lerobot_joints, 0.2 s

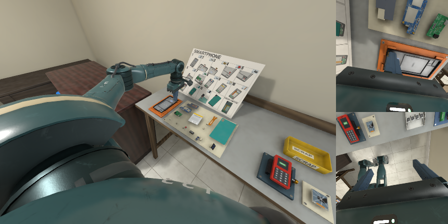R joints 113 77 -81 119 -69 114 -133, 330 -340 259, 0 0 -100, 0 -100 0, 110. L joints 80 49 -84 60 86 -85 -80, 563 417 28, 1 -1 -100, -100 -1 -1, 0. Torso joints 350. Base. Camera 91 56 459, 54 49 -68, 67 -74 0
{"right_j1.pos": 112.9, "right_j2.pos": 76.8, "right_j3.pos": -81.4, "right_j4.pos": 119.0, "right_j5.pos": -69.1, "right_j6.pos": 113.9, "right_j7.pos": -132.9, "right_grip.pos": 100, "left_j1.pos": 79.7, "left_j2.pos": 49.3, "left_j3.pos": -84.2, "left_j4.pos": 59.5, "left_j5.pos": 85.5, "left_j6.pos": -84.6, "left_j7.pos": -79.6, "left_grip.pos": 0, "t1.pos": 349.9, "forward.pos": 0.0, "left.pos": 0.0, "turn_left.pos": 0.0}

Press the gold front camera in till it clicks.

{"right_j1.pos": 112.9, "right_j2.pos": 76.7, "right_j3.pos": -81.4, "right_j4.pos": 119.0, "right_j5.pos": -69.1, "right_j6.pos": 113.9, "right_j7.pos": -132.8, "right_grip.pos": 100, "left_j1.pos": 79.5, "left_j2.pos": 49.2, "left_j3.pos": -84.1, "left_j4.pos": 59.3, "left_j5.pos": 85.5, "left_j6.pos": -84.4, "left_j7.pos": -79.7, "left_grip.pos": 0, "t1.pos": 349.8, "forward.pos": 0.0, "left.pos": -0.1, "turn_left.pos": 0.0}
